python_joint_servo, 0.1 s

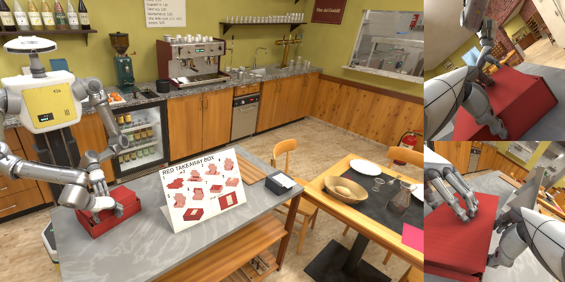R joints 70 26 -69 55 109 -61 -50, 723 -43 893, -14 0 -99, 12 99 -2, 63, tips 12 12 134, 25 91 135, 6 91 135, -11 91 131. L joints 15 13 -53 103 -36 -58 61, 590 -13 886, 51 -10 -86, -84 16 -52, 104, tips 9 10 133, 25 -112 135, 7 -114 135, -12 -113 131. Torso joints 796. Base. Camera 1580 -297 1723, -60 64 -49, 72 69 3
right.servo_j([1.220, 0.454, -1.203, 0.966, 1.900, -1.059, -0.870])
right.gripper.move(0.063)
right.move_thumb(0.012, 0.012, 0.134)
right.move_index(0.025, 0.091, 0.135)
right.move_middle(0.006, 0.091, 0.135)
right.move_ring(-0.011, 0.091, 0.131)
left.servo_j([0.262, 0.219, -0.920, 1.792, -0.630, -1.008, 1.064])
left.gripper.move(0.104)
left.move_thumb(0.009, 0.010, 0.133)
left.move_index(0.025, -0.112, 0.135)
left.move_middle(0.007, -0.114, 0.135)
left.move_ring(-0.012, -0.113, 0.131)
torso.move(0.796)
base.move(0.000, 0.000, 0.000)

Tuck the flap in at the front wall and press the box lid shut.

right.servo_j([1.252, 0.474, -1.159, 0.896, 1.923, -1.146, -0.929])
right.gripper.move(0.064)
right.move_thumb(0.012, 0.011, 0.134)
right.move_index(0.026, 0.090, 0.135)
right.move_ring(-0.011, 0.092, 0.131)
left.servo_j([0.279, 0.211, -0.919, 1.796, -0.569, -1.047, 1.031])
left.gripper.move(0.103)
left.move_thumb(0.008, 0.010, 0.133)
left.move_middle(0.008, -0.109, 0.136)
left.move_ring(-0.011, -0.113, 0.132)
